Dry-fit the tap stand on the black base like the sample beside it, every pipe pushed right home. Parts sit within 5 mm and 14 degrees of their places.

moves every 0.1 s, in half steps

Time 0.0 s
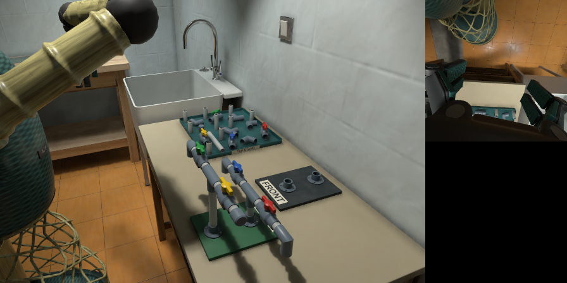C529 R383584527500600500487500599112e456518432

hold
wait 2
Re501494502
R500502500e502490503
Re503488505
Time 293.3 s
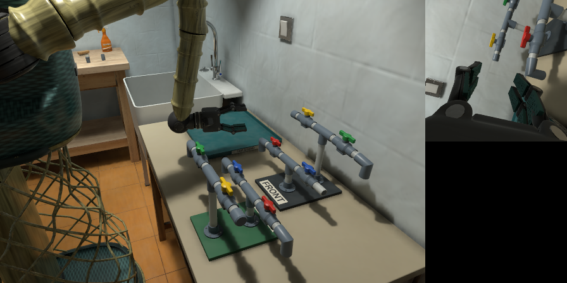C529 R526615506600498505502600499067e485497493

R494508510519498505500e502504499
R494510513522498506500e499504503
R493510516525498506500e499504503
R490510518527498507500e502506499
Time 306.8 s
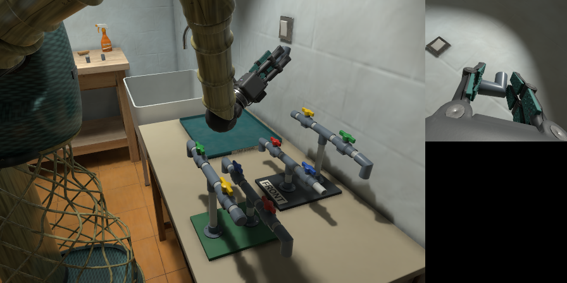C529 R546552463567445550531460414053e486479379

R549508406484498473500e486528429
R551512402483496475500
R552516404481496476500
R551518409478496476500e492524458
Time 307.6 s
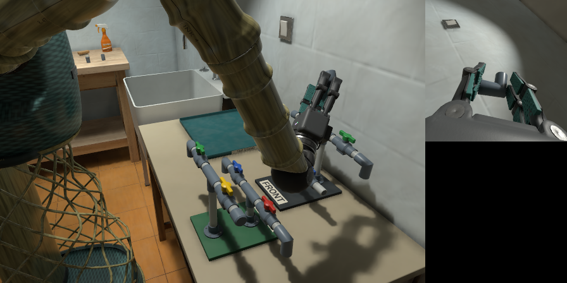C529 R567561422541444572516427434053e483491360

R542556426474494483500e511556484
R536570432474494483500e509572476
R532582437473494486500e515574491
R525596452472494489500
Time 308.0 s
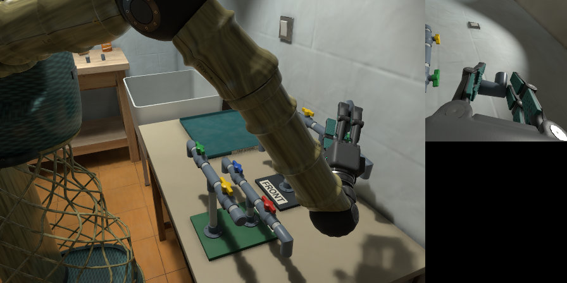C529 R574573408531453583510415448053e486505357

R518602475471494490500
R505608492471492490500
R499608503471492490500
R498612504469492491500
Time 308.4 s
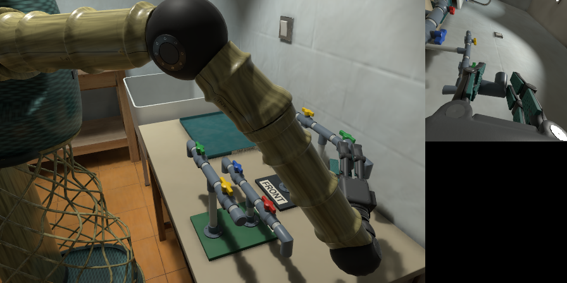C529 R577599402521473594504404471053e492520364

R499614503468492493500e518566531
R499614505469492495500
R497610507472492496500
R496598512480496498500
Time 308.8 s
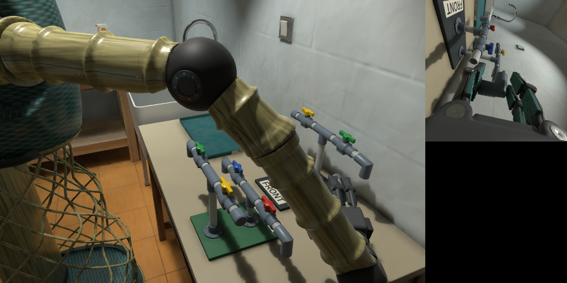C529 R577623402514493599501400493053e495536372

R496584512490500499500
R494562510
R493540509
R495518508
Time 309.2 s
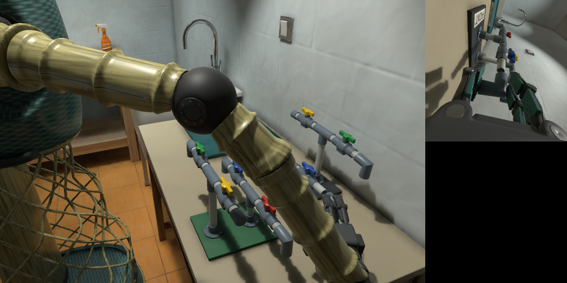C529 R576638404513497599501400497053e496547375

R499502505
hold
hold
hold
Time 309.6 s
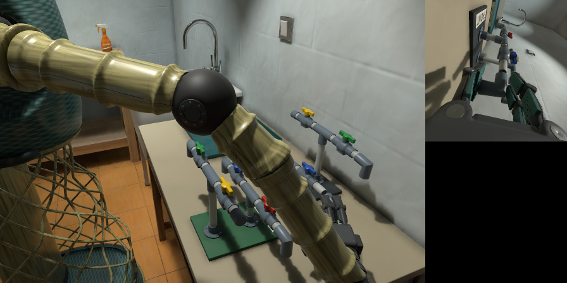C529 R576638405514498599501400497053e496548376

hold
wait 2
R498496508500498500500
R497496514
R496496516502498499500
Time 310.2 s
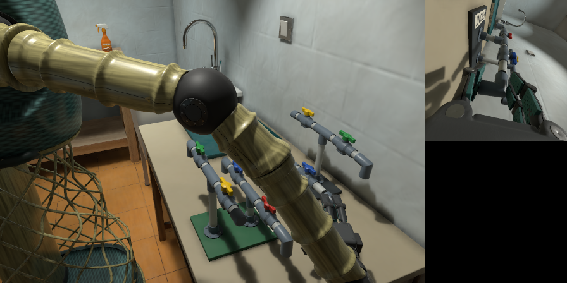C529 R576638406513497599501400497053e496547376

R495496515
R496496512
R497498511
hold
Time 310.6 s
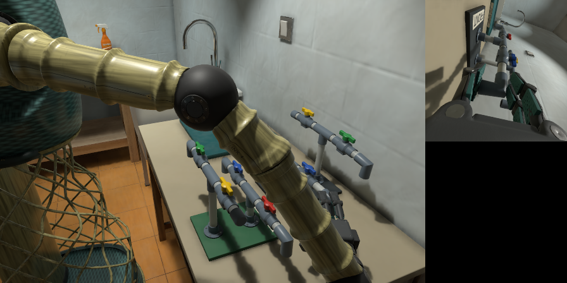C529 R575638409512497599500400496053e497546377

R498498504
hold
hold
hold
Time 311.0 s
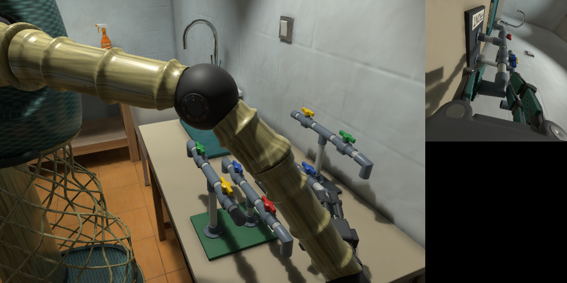C529 R575638409512497599500400496053e497546377

hold
R496498509e500496496
R493496516498498501500
R492496521
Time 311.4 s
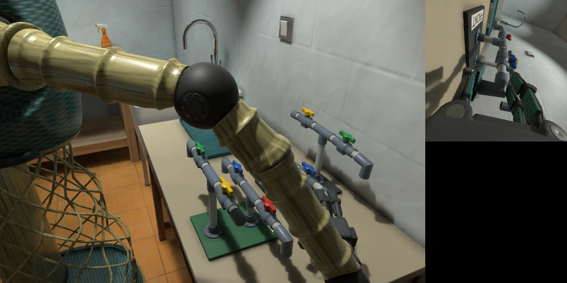C529 R574637411512497599501400497053e497545377

R492498521497500499500
R494498517496500498500
R494498510
R497498507497500499500
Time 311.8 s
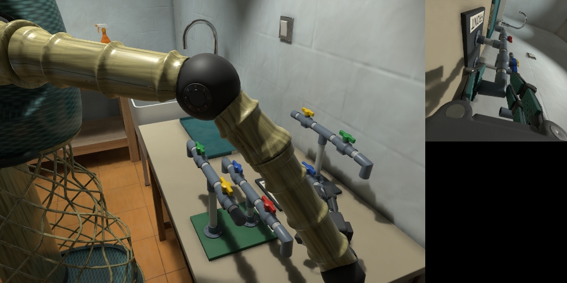C529 R573637414512499599500400499053e497542379

R499500505497500499500
R499498505
hold
hold
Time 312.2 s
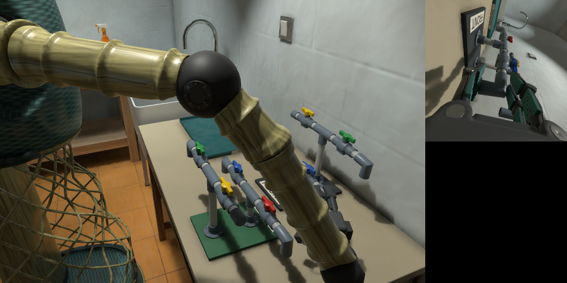C529 R573637414512499599499400500053e498541379

hold
R498502504501500502500
R498504504504500502500
R499504503505498501500
R499504503505498501534
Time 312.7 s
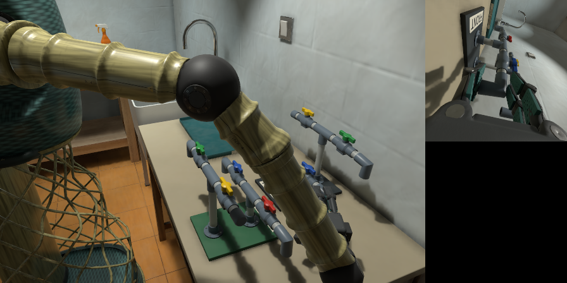C529 R573638414512497599501400497053e497543379

R499502503505500501500
R498502501504500502500
hold
hold
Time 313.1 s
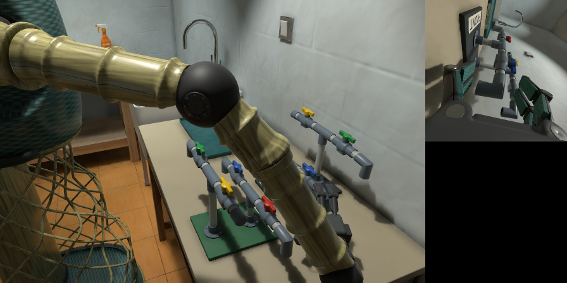C529 R573638414512494599502400494087e497545379

R499498498
hold
R499498503
hold
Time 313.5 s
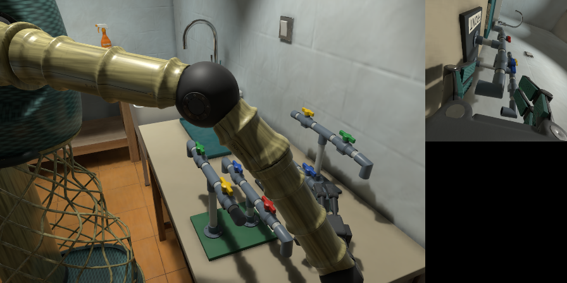C529 R573638414512494599502400494087e497545379

R501500502
R500500500
R503500489
R511498468
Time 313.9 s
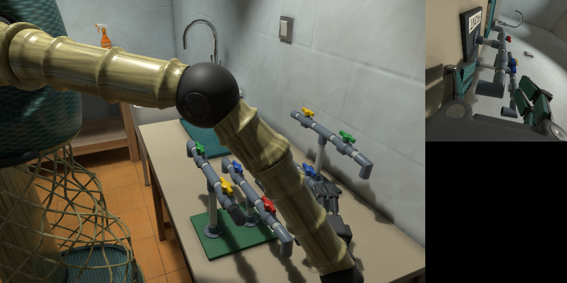C529 R573638413512494599502400494087e497546378

R519496449
R522492440
R519478449
R510452471
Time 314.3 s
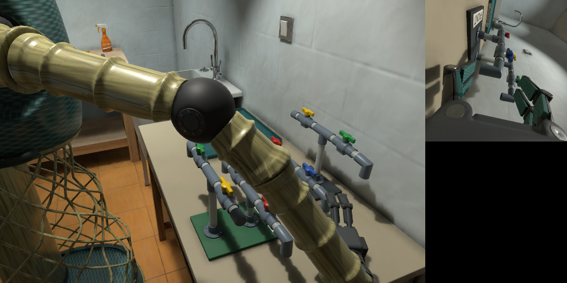C529 R578636402511495599502400494087e495551374

R506430490500504500500e500430477
R505416501500510500500
R519412512503518501500
R543414526504528502500
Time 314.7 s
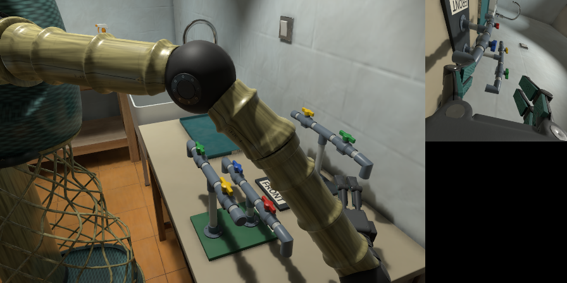C529 R580620401519493598502400493087e495533370

R558446538504532502500
R560494546504532502500
R549530539503524501500
R529538525503514501500
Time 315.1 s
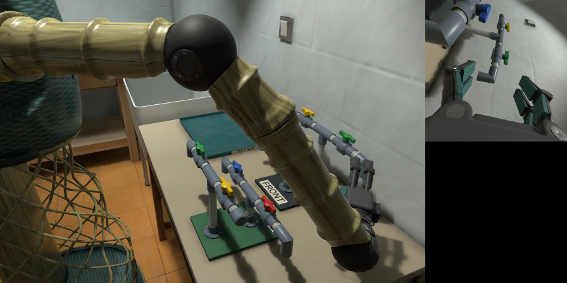C529 R592616409539491592501401490087e496527373

R513528513500508500500
hold
hold
R497500502500500500500
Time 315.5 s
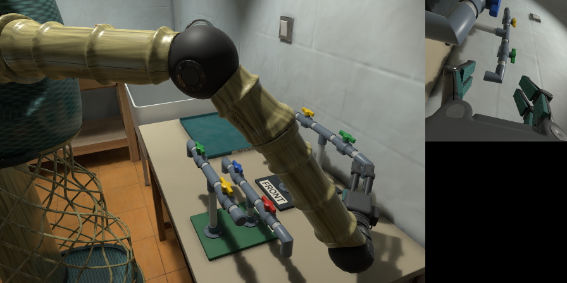C529 R594619411543491590501401490087e496530374

hold
hold
hold
hold
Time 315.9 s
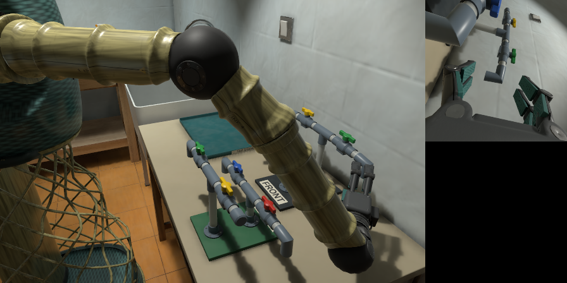C529 R593620411542491590501401490087e496530374

hold
R510496517
R519494533499500503500
R521494539
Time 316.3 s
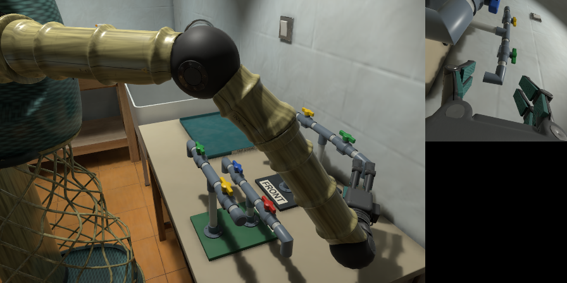C529 R596619414542491590502401490087e497530376

R516494535
R512494532
R513496530
R512496528
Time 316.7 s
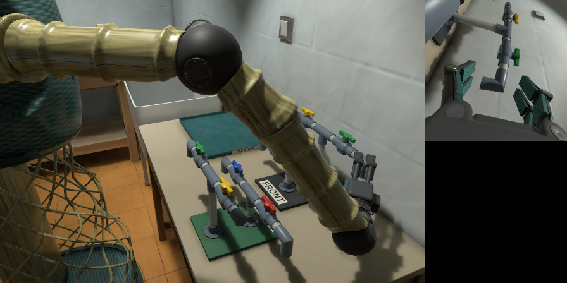C529 R599618421542492590502401490087e498531380

R510496524
hold
R500500504
R500500500500500500460
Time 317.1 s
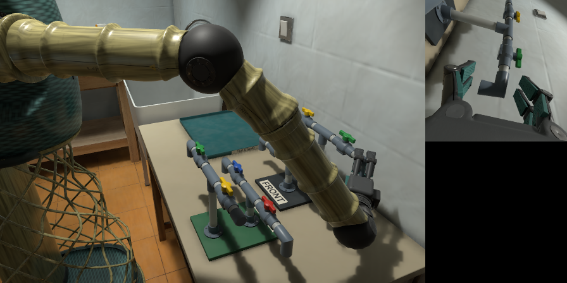C529 R600618424543492590502401490087e499531382

R498498501500500500460
R498498501500500500460
R498498501500500500460
R498500501500500500490
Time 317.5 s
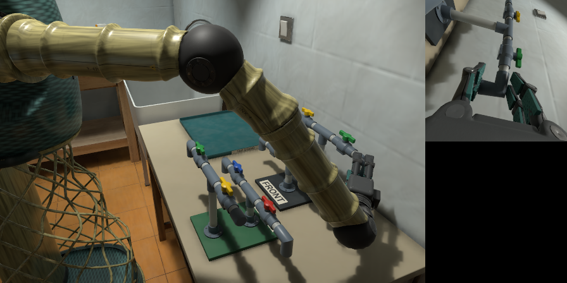C529 R600618424543492590502401490053e499531382

R500500500500500500490
R500500500500500500490
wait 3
R499498503
hold
hold
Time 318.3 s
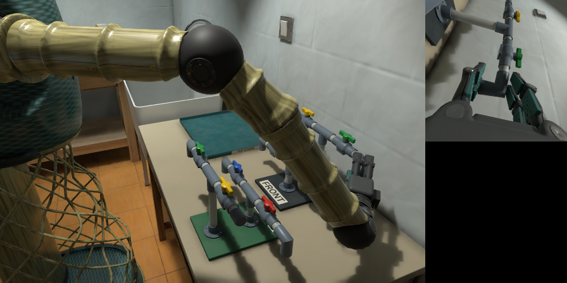C529 R600618424543492590502401490053e499531382

hold
R498496501497500499500
R498492504495500499500
R499490505492498498500
R499488505489498497500e500478500
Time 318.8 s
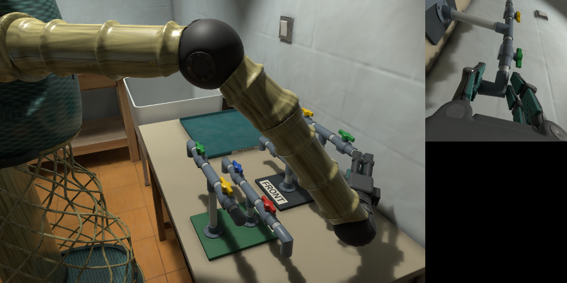C529 R600617425542494591502400493053e499528383

R499488505489500497500
R497488507492500498500
R496492509493500497500
R497494511
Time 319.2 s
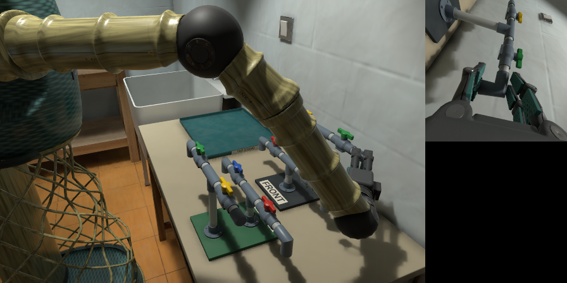C529 R600615425542499591500400499053e498523383

R497498511497498499500
R496500509496498500500
R496500509
hold
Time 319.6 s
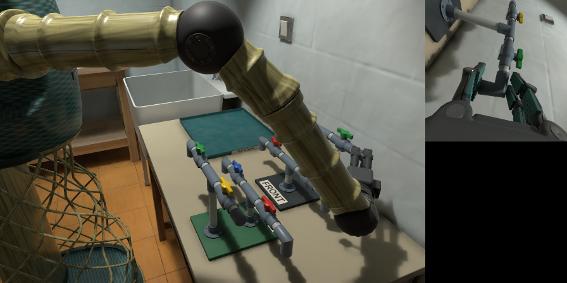C529 R600614426542500591499400501053e498522383

hold
hold
R498502508500496500500
R498502508500494500500
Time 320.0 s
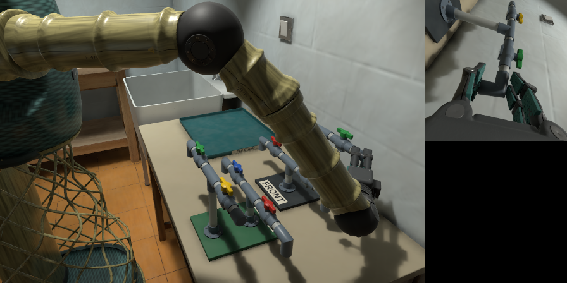C529 R600615426542500591500400500053e499522383

R496500509503496501500
R496500509505500501500
R496498509503502501500
R498500508497504499500
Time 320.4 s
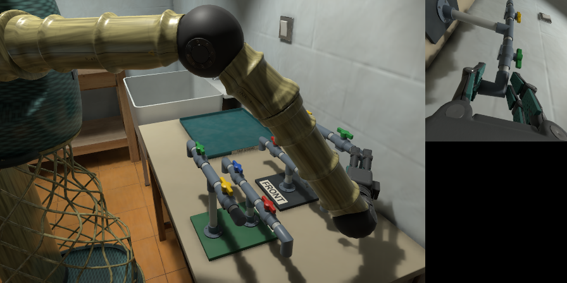C529 R600615426543498590500400498053e499523383

R498500508495502499500
R498502508492498498500
R500500507495496499500
R500500507500496500500
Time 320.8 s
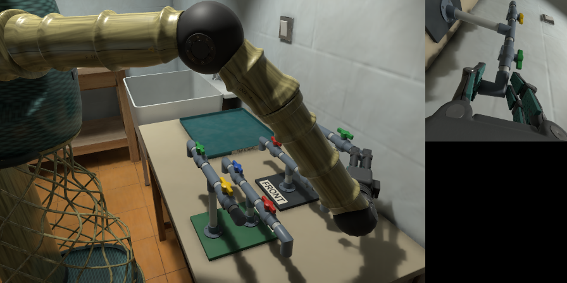C529 R600615426542500591499400501053e499522383

R498500508
hold
hold
R499502505501500502500
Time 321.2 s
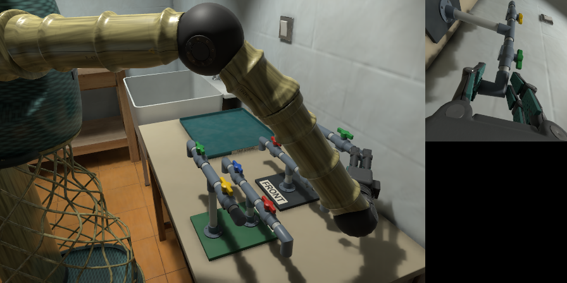C529 R600615426542500591500400500053e499523383

R499504505504500502500
R499506503507498503500
R500508500508498502500
R500508500508500502500
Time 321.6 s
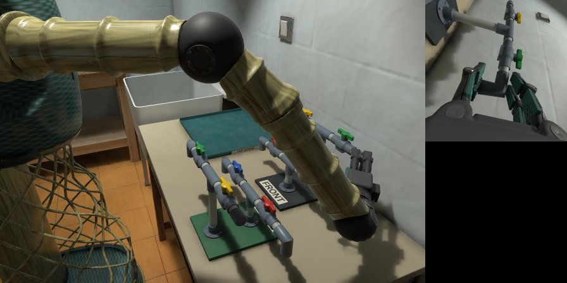C529 R600616426542496591501400495053e499526383

R500506500505500501534
R498504501504500502500
R500502500503500501500
hold
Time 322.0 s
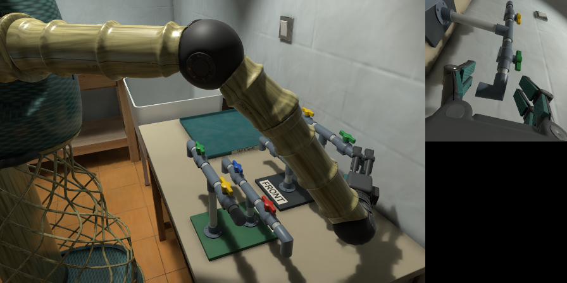C529 R600617426542493591502400492087e499529382

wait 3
R499498503
hold
hold
R498498501
hold
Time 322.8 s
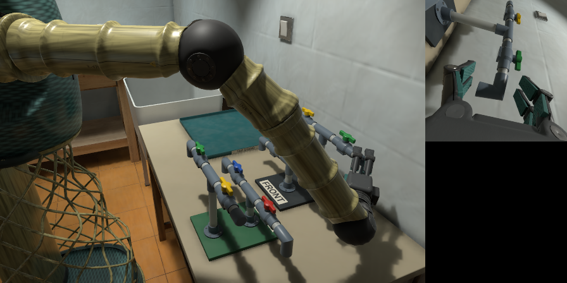C529 R600617426542493591502400492087e499529382

hold
hold
R491500485
R481500465500500500525
R475490450
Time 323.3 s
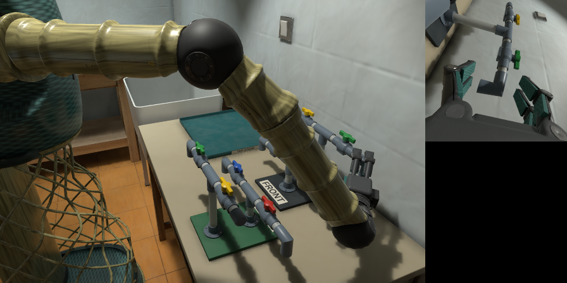C529 R598617422542494591502400492088e498528380

R472478449498496501500
R467468448493490504500
R460462449490486506500
R456460449487484505500e485442474
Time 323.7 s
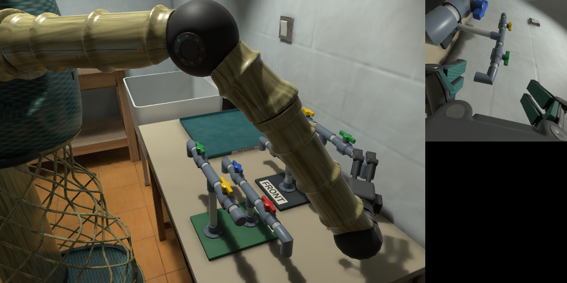C529 R591612411537498593505400496112e496519374

R451462450485482506500
R453466453488482507500
R456470461490484506500
R467476473492490502500
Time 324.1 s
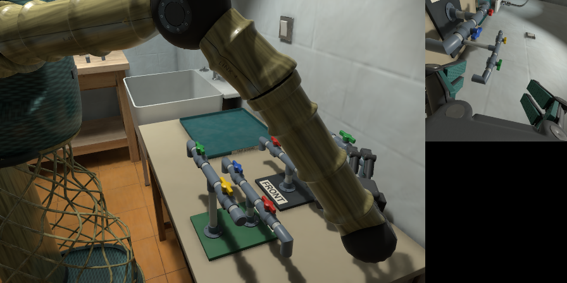C529 R582605401528507596510401505112e492508370

R477484481
R488492491
hold
hold
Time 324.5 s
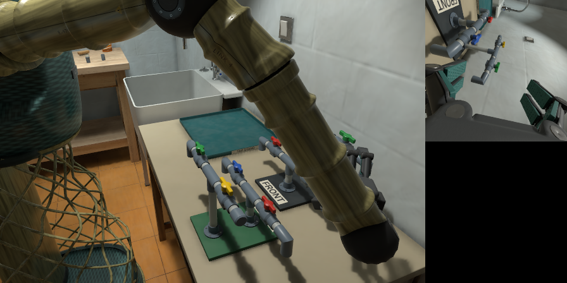C529 R578602397525510596510401507112e491505369

hold
hold
hold
hold
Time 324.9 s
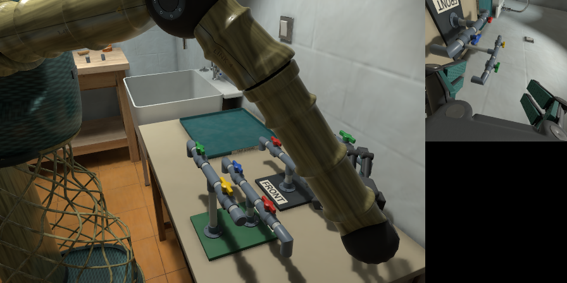C529 R578602398524510596510401507112e491505369

hold
hold
hold
hold
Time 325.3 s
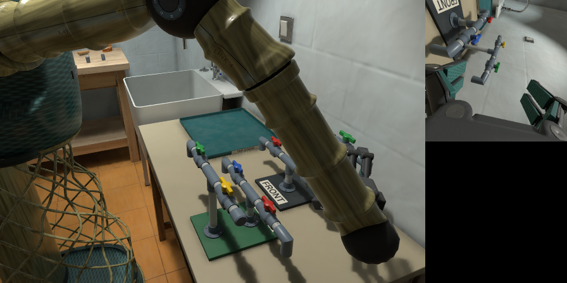C529 R578602398524510596510401507112e491505369

hold
hold
hold
hold
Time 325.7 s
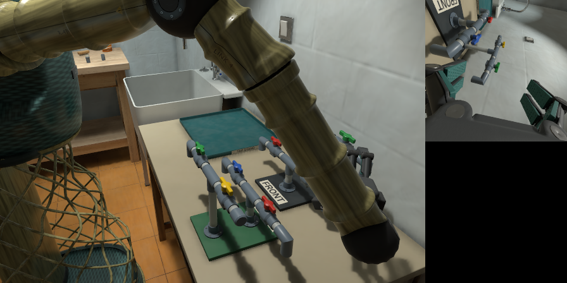C529 R578602398524510596510401507112e491505369

done
